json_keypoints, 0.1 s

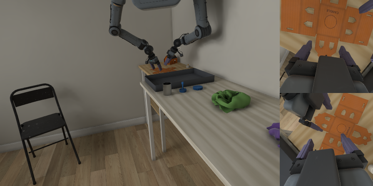R 394 -32 95, 12 51 -85, 97 -24 0, 94. L 417 66 38, 27 -28 -92, -73 -69 0, 94. Base. Camera -1348 -54 442, 93 17 -34, 14 -98 -10
{"right": {"points": [378.7, -93.1, 196.8, 338.3, -17.9, 94.9, 449.0, -45.3, 94.6]}, "left": {"points": [384.4, 99.9, 148.5, 375.3, 27.0, 37.8, 458.0, 105.4, 38.0]}, "base": [0.0, 0.0, 0.000]}

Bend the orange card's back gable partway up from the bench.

{"right": {"points": [379.0, -93.0, 196.9, 338.7, -17.8, 95.1, 449.3, -45.2, 94.8]}, "left": {"points": [382.7, 99.1, 131.7, 373.7, 26.2, 21.1, 456.5, 104.6, 21.4]}, "base": [0.0, 0.1, 0.000]}
